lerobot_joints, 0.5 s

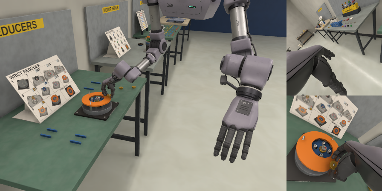R joints -14 -7 89 -45 -79 100, 295 -331 95, -1 0 -100, -2 -100 0, 37, tips 15 23 124, 23 75 125, 5 75 125, -11 41 63, -27 38 58. L joints 22 23 86 23 -72 -2, 592 425 300, 0 0 -100, -100 0 0, 96, tips 15 12 123, 26 -105 124, 5 -106 125, -16 -106 122, -40 -102 103. Torso joints 732. Base. Camera 1124 490 692, -73 -50 -46, -57 82 3
{"right_j1.pos": -14.4, "right_j2.pos": -6.9, "right_j3.pos": 88.6, "right_j4.pos": -45.1, "right_j5.pos": -78.6, "right_j6.pos": 100.4, "right_grip.pos": 38, "right_thumb_x.pos": 14.8, "right_thumb_y.pos": 23.3, "right_thumb_z.pos": 124.0, "right_index_x.pos": 23.0, "right_index_y.pos": 74.8, "right_index_z.pos": 125.4, "right_middle_x.pos": 5.0, "right_middle_y.pos": 75.1, "right_middle_z.pos": 125.2, "right_ring_x.pos": -11.5, "right_ring_y.pos": 41.1, "right_ring_z.pos": 62.5, "right_little_x.pos": -27.1, "right_little_y.pos": 37.6, "right_little_z.pos": 57.6, "left_j1.pos": 22.4, "left_j2.pos": 23.0, "left_j3.pos": 86.2, "left_j4.pos": 23.4, "left_j5.pos": -71.9, "left_j6.pos": -1.6, "left_grip.pos": 100, "left_thumb_x.pos": 15.1, "left_thumb_y.pos": 12.0, "left_thumb_z.pos": 123.1, "left_index_x.pos": 25.9, "left_index_y.pos": -105.4, "left_index_z.pos": 124.4, "left_middle_x.pos": 5.0, "left_middle_y.pos": -106.2, "left_middle_z.pos": 125.3, "left_ring_x.pos": -16.1, "left_ring_y.pos": -106.3, "left_ring_z.pos": 121.7, "left_little_x.pos": -39.7, "left_little_y.pos": -102.0, "left_little_z.pos": 103.2, "t1.pos": 731.6, "forward.pos": 0.0, "left.pos": 0.0, "turn_left.pos": 0.0}

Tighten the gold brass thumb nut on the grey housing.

{"right_j1.pos": -17.8, "right_j2.pos": -6.5, "right_j3.pos": 91.1, "right_j4.pos": -45.3, "right_j5.pos": -71.3, "right_j6.pos": 92.9, "right_grip.pos": 33, "right_thumb_x.pos": 14.5, "right_thumb_y.pos": 23.1, "right_thumb_z.pos": 123.4, "right_index_x.pos": 23.0, "right_index_y.pos": 70.8, "right_index_z.pos": 125.5, "right_middle_x.pos": 5.0, "right_middle_y.pos": 70.8, "right_middle_z.pos": 125.9, "right_ring_x.pos": -11.5, "right_ring_y.pos": 40.0, "right_ring_z.pos": 65.5, "right_little_x.pos": -27.1, "right_little_y.pos": 37.8, "right_little_z.pos": 59.3, "left_j1.pos": 22.4, "left_j2.pos": 23.0, "left_j3.pos": 86.2, "left_j4.pos": 23.4, "left_j5.pos": -71.9, "left_j6.pos": -1.5, "left_grip.pos": 100, "left_thumb_x.pos": 15.0, "left_thumb_y.pos": 12.0, "left_thumb_z.pos": 123.1, "left_index_x.pos": 25.9, "left_index_y.pos": -105.4, "left_index_z.pos": 124.4, "left_middle_x.pos": 5.0, "left_middle_y.pos": -106.2, "left_middle_z.pos": 125.3, "left_ring_x.pos": -16.1, "left_ring_y.pos": -106.3, "left_ring_z.pos": 121.7, "left_little_x.pos": -39.7, "left_little_y.pos": -102.0, "left_little_z.pos": 103.2, "t1.pos": 731.6, "forward.pos": -0.2, "left.pos": 0.2, "turn_left.pos": 0.0}
